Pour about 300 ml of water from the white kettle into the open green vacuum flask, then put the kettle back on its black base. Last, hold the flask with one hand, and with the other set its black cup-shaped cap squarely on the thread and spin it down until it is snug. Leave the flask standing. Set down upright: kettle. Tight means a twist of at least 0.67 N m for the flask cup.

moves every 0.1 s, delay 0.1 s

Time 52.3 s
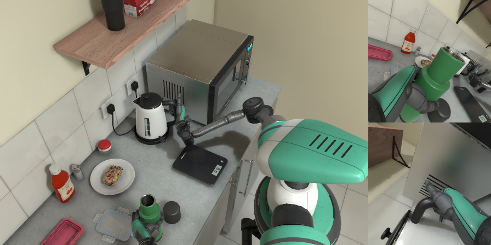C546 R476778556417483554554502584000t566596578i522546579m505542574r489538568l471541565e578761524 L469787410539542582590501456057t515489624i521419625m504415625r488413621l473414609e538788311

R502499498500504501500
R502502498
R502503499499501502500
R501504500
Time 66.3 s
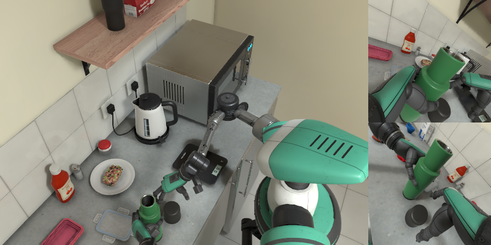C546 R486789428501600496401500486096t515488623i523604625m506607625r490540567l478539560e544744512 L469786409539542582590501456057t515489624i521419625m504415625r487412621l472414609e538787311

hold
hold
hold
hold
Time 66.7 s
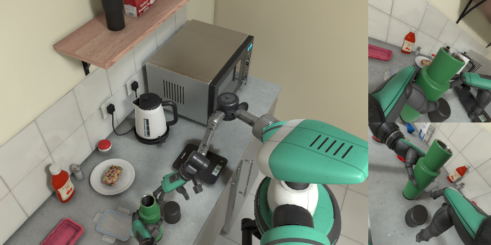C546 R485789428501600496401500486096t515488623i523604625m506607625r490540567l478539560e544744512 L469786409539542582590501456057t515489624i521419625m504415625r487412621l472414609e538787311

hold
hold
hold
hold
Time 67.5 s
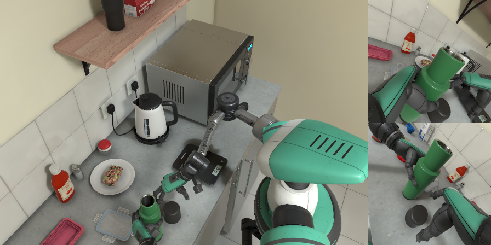C546 R485789428500600496401500486096t515488623i523604625m506607625r490540567l478539560e545744512 L469786409539542582590501456057t515489624i521419625m504415625r487412621l472414609e538787311

hold
hold
hold
Lr500509500l501502500
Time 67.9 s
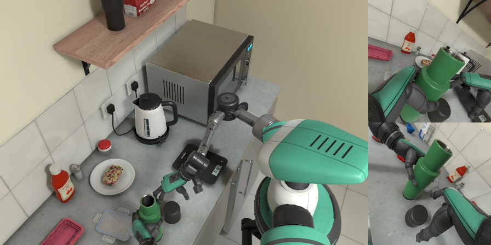C546 R485789428500600496401500486096t515488623i523604625m506607625r490540567l478539560e545744512 L469786409539542582590501456057t515489624i521419625m504415625r487412621l472414609e538787311

hold
hold
hold
hold
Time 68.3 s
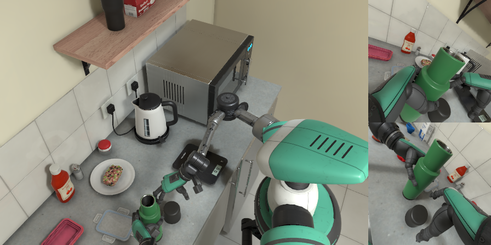C546 R485789428500600496401500486096t515488623i523604625m506607625r490540567l478539560e545744512 L469786409539542582590501456057t515489624i521419625m504415625r487412621l473414609e538787311

hold
hold
hold
hold
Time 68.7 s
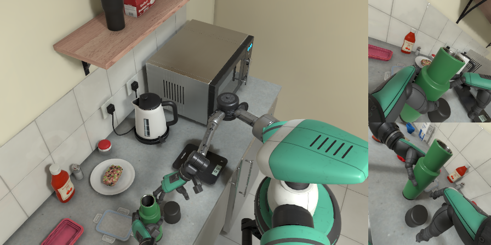C546 R485789428500600496401500486096t515488623i523604625m506607625r490540567l478539560e544744512 L469786409539542582590501456057t515489624i521419625m504415625r487412621l473414609e538787311

hold
hold
hold
hold
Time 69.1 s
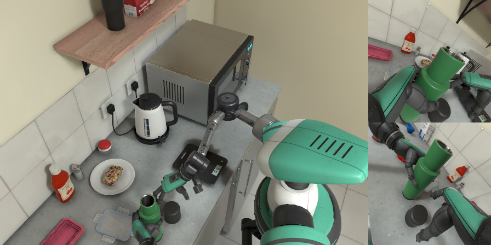C546 R485789428500600496401500486096t515488623i523604625m506607625r490540567l478539560e544744512 L469786409539542582590501456057t515489624i521419625m504415625r487412621l473414609e538787311

hold
hold
hold
hold
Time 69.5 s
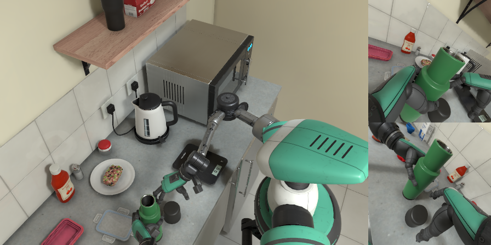C546 R485789428500600496401500486096t515488623i523604625m506607625r490540567l478539560e544744512 L469786409539542582590501456057t515489624i521419625m504415625r487412621l473414609e538787311

hold
R500503500
R499507501
R497515501
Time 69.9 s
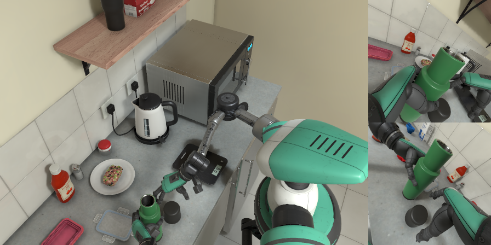C546 R485789428500600496401500486096t515488623i523604625m506607625r490540567l478539560e544744512 L469786409539542582590501456057t515489624i521419625m504415625r487412621l473414609e538787311

R496520501501500500500
R496524501
R497524501 Lt504455488l500503501
R499522500
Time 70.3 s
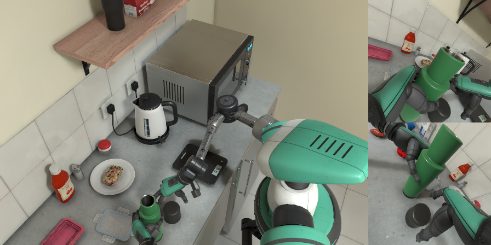C546 R484795428501600497401500486096t515488623i523604625m506607625r490540567l478539560e544748512 L469786409539542582590501456057t515489624i521419625m504415625r487412621l473414609e538787311

R501520499
R501518499
R500517499e500505499 Lr501508500l500501500
R500513499e500502500
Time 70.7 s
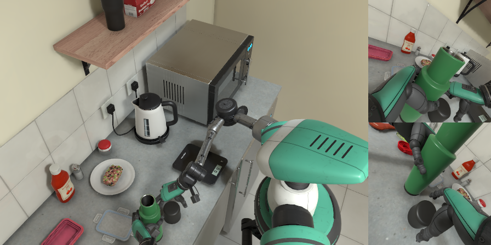C546 R483805428501600497401500486096t515488623i523604625m506607625r490540567l478539560e545752511 L469786409539542582590501456057t516489624i521419625m504415625r487413621l472414609e538787311

R500507500
R501503500
R501501500500501500500
hold
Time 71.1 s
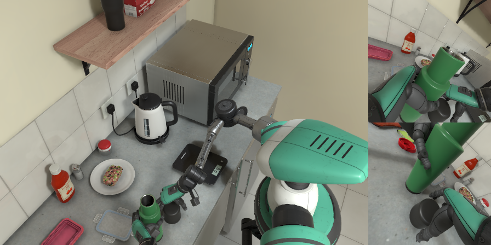C546 R483809428501600497401500486096t515488623i523604625m506607625r490540567l478539560e545752511 L469786409539542582590501456057t516489624i521419625m504415625r487413621l472414609e538787311

Lt502455488l501502500
hold
hold
hold
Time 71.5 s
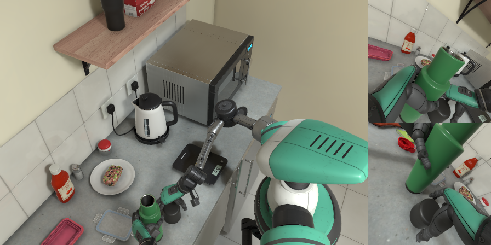C546 R483809428501600497401500487096t515488623i523604625m506607625r490540567l478539560e544752510 L469786409539542582590501456057t516489624i521419625m504415625r487413621l473414609e538787311

Ll500503501
hold
hold
hold
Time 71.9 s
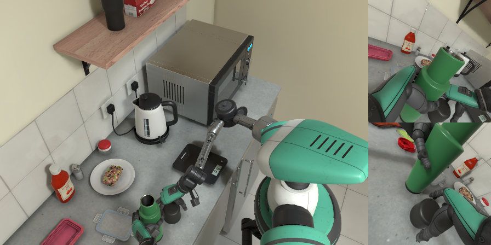C546 R483809428501600497401500487096t515488623i523604625m506607625r490540567l478539560e544752510 L469786409539542582590501456057t516489624i521419625m504415625r487413621l472414609e538787311

Lt501455488l501502500
hold
Rt500509502i500497501m500496500
Rt500515502i500491501m500491500
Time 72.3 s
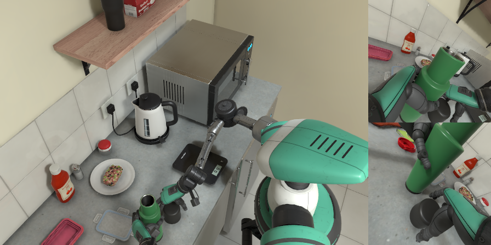C546 R483809428501600497401500487096t515488623i523604625m506607625r490540567l478539560e544752510 L469786409539542582590501456057t515489624i521419625m504415625r487413621l473414609e538787311

Rt500517501i500489500m500488500
Rt500512500i500491499m500488500
Rt500511500i500492499m500488500
Rt500508500i500489500m500488500
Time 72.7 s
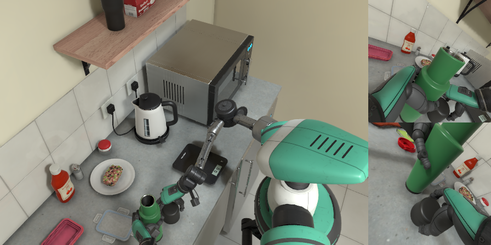C546 R483809428501600497401500487072t515505624i523592626m506594625r490540567l478539560e544752510 L469786409539542582590501456057t515489624i521419625m504415625r487413621l473414609e538787311

Rt500502500i500501500m500492500
Rt501523498i500492501m500494499r500500498l501500499
Rt502542492i499485500m500488498r500500497l501500497
Rt504552485i498476498m500480495
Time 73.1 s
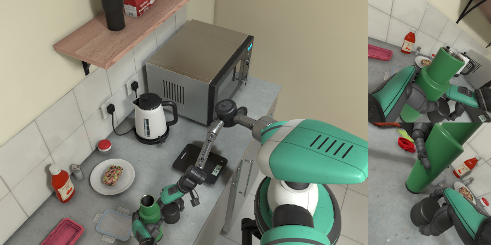C546 R483809428501600497401500487067t516506624i524590626m506588626r490540566l478539559e544752510 L469786409539542582590501456057t515489624i521419625m504415625r487413621l473414609e538787311

Rt504548486i498474498m500477495r500500497l501500497
R500500501r500500497
Rl501501498
Rr500500497l500500498
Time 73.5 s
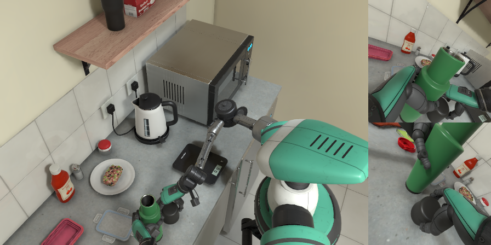C546 R483809428501600497401500487064t515510625i524591626m506589625r490540562l479539556e545752510 L469786409539542582590501456057t515489624i521419625m504415625r487413621l473414609e538787311

hold
Rr500501497l500500498
hold
hold
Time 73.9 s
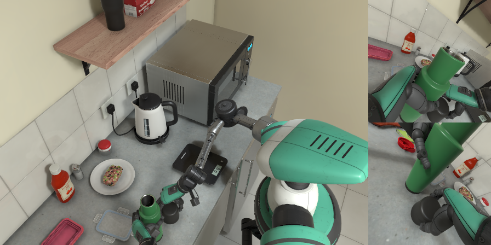C546 R483809428501600497401500487064t515510625i524591626m506589625r490540559l479539554e545752511 L469786409539542582590501456057t515489624i521419625m504415625r487413621l473414609e538787311

R501501500r500501498l500501499
hold
hold
R500501501r500501499l500501499
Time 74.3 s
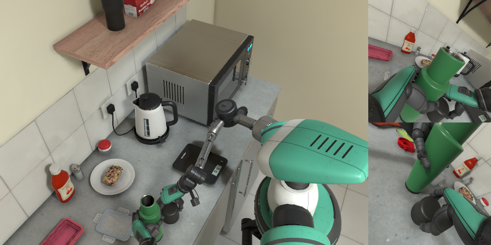C546 R483809428500600497401500487064t515510625i524591626m506589625r490541557l478541552e545752511 L469786409539542582590501456057t515489624i521419625m504415625r487413621l473414609e538787311

hold
hold
hold
hold
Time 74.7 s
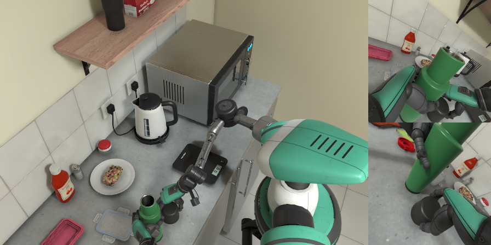C546 R483809428500600497401500487064t515510625i524591626m506589625r490542556l478541551e545752511 L469786409539542582590501456057t515489624i521419625m504415625r487413621l473414609e538787311

hold
hold
R501498501
R501494501
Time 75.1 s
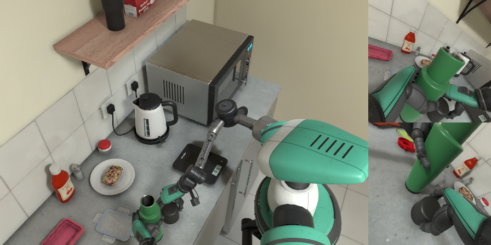C546 R483809428500600497401500487064t515510625i524591626m506589625r490542556l478541551e545752511 L469786409539542582590501456057t515489624i521419625m504415625r487413621l473414609e538787311

R502486501
R503479501
R505474501
R505472501
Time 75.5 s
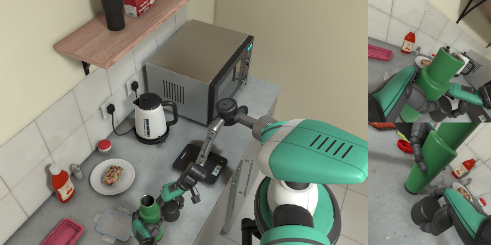C546 R484804429500600497401500487064t515510625i524591626m506589625r490542556l478541551e545751512 L469786409539542582590501456057t515489624i521419625m504415625r487413621l473414609e538787311

R504473501
R504476501
R503482501
R502488501
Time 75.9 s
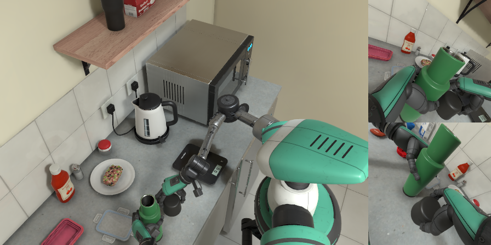C546 R486795429500600497401500487064t515510625i524591626m506589625r490542556l478541551e546747513 L469786409539542582590501456057t515489624i521419625m504415625r487413621l473414609e538787311

hold
hold
hold
R500496501500497502500e502495502
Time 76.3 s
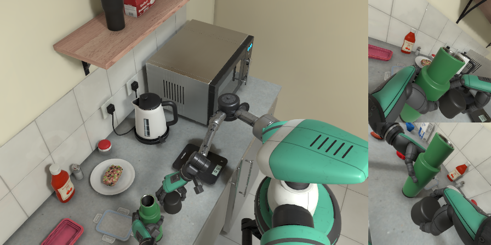C546 R486791430501600497401500487064t515510625i524591626m506589625r490542556l478541551e546746513 L469786409539542582590501456057t515489624i521419625m504415625r487413621l473414609e538787311

R499491502500494503500
R498485504500490506500
R497479506500487508500
R497476508500485509500
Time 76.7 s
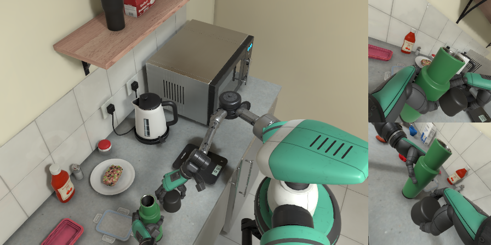C546 R486788430497600497402496479064t515510625i524591626m506589625r490542556l478541551e548744515 L469786409539542582590501456057t515489624i521419625m504415625r487413621l473414609e538788311

R497474508500483509500
R497474508500483510500
R497474508500483510500
R497475508500483509500
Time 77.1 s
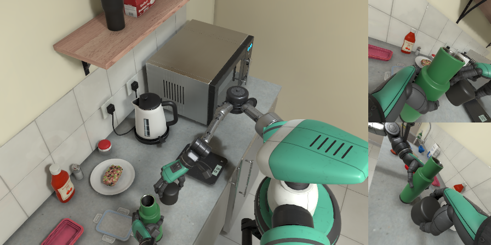C546 R484779433486599496409486460064t515510625i524591626m506589625r490542556l478541551e555741520 L469786409539542582590501456057t515489624i521419625m504415625r487413621l473414609e538788311

R496474508500482509500
R496474509500482510500
R496474509500483510500
R497475509500483509500
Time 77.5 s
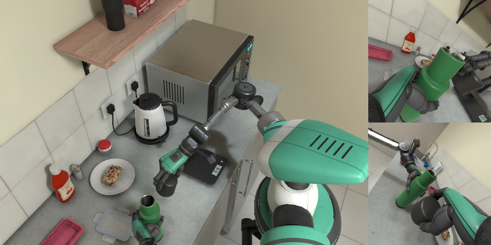C546 R482767436473596490427473438064t515510625i524591626m506589625r490542556l478541551e563739524 L469786409539542582590501456057t515489624i521419625m504415625r487413621l473414609e538788311

R496475508500483509500e509493503
R496475508500482510500
R495475508501483509500
R495477505501483508500
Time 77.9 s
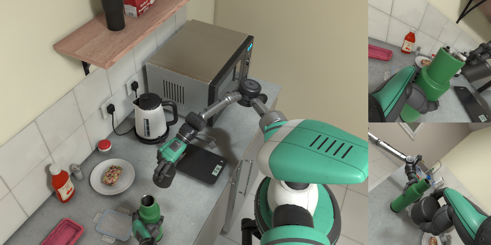C546 R480757439464592483448465422064t515510625i524591626m506589625r490542556l478541551e567736526 L469786409539542582590501456057t515489624i521419625m504415625r487413621l473414609e538788311

R495478502501483506500
R494479499502483505500
R494480497503483504500
R493482493504483502500
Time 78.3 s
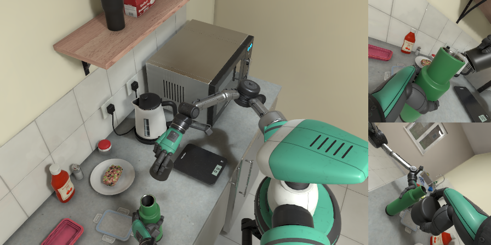C546 R478748441460589476471463412064t515510625i524591626m506589625r490542556l478541551e564737524 L469786409539542582590501456057t515489624i521419625m504415625r487413621l473414609e538788311

R493483490504484500500
R492485486505485499500
R492486484506485498500
R492488481508485496500t505546486i497474498r499501499e465486474
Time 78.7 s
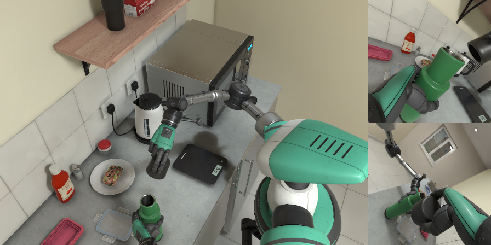C546 R475741437465590472492468406064t515510625i524591626m506589625r490542556l478541551e553736519 L469786409539542582590501456057t515489624i521419625m504415625r487413621l473414609e538788311

R491489478508485495500e464483469
R490491474509486493500
R490492472510486492500
R490493470511486492500
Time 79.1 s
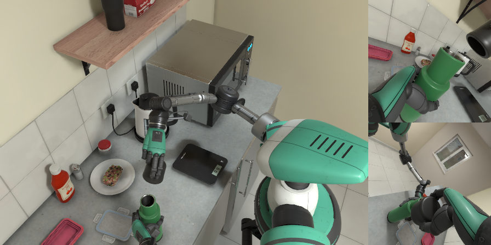C546 R472737428478595476510478403064t517510625i523591626m506589625r489543556l478542551e538730506 L469786409539542582590501456057t515489624i521419625m504415625r487413621l473414609e538787311

R490494469511486492500
R490494469511487492500
R490494470511487492500
R491497472510488493500
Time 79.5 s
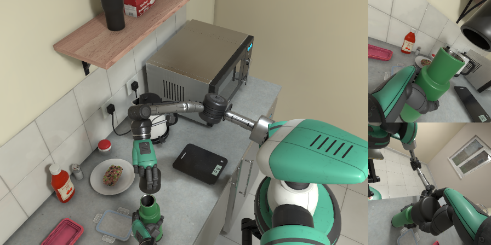C546 R468735416493599488528491404064t517510625i523591626m506589625r489543556l478542551e525722484 L469786409539542582590501456057t515489624i521419625m504415625r487413621l473414609e538787311

R493502476508490494500
R496510485505494496500t502546486m501477496
R498516494
R499516500501499500500
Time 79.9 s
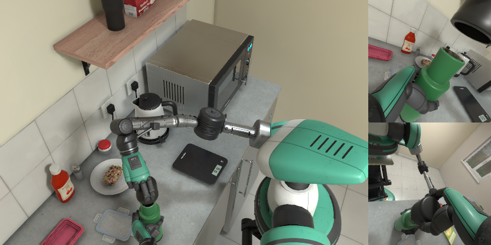C546 R466736407503600499541498409064t517510625i523591626m506589625r489543556l478542551e521717460 L469786409539542582590501456057t515489624i521419625m504415625r487412621l473414609e538787311

R500512502
hold
Lm501516497r501508499l500504501
hold
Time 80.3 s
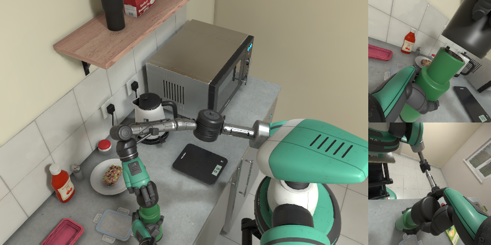C546 R465741407503600500542499409064t516510625i523591626m506589625r489543556l478542551e520720461 L469786409539542582590501456057t515489624i521419625m504415625r487413621l473414609e538787311

hold
hold
R500500500
hold
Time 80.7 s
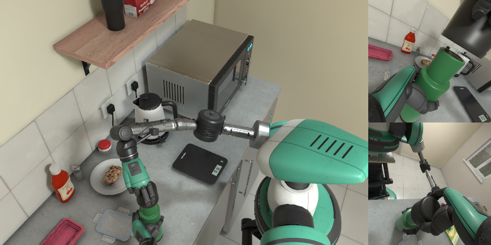C546 R465741407503600500542499409064t516510625i523591626m506589625r489543556l478542551e520720461 L469786409539542582590501456057t515489624i521419625m504415625r487413621l472414609e538787311

R500501500
R500502501
R500504502501500500500 Ll501503500
R500506502t501546486
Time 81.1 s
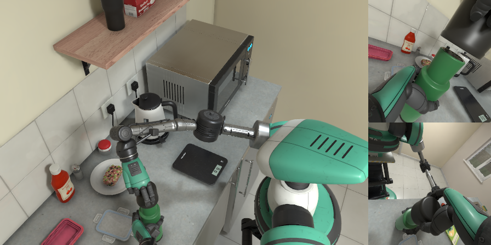C546 R465741407503600500542499409064t516510625i523591626m506589625r489543556l478542551e520720461 L469786409539542582590501456057t515489624i521419625m504415625r487413621l472414609e538787311

R501507501501500500500e501501505
R501507501e500501505
R500506501e501501504
R501507501
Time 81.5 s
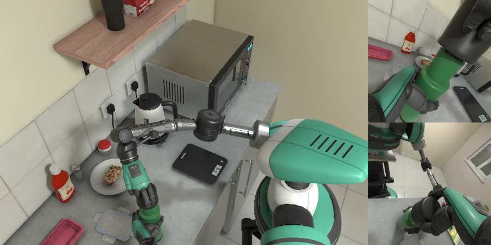C546 R465744407503600502542500409064t514510625i524591626m506590626r489543556l478542551e520721463 L469786409539542582590501456057t515489624i521419625m504415625r487412621l473414609e538787311

R500506500
R500507500t505546486 Ll501504501
R501511500
R501514500
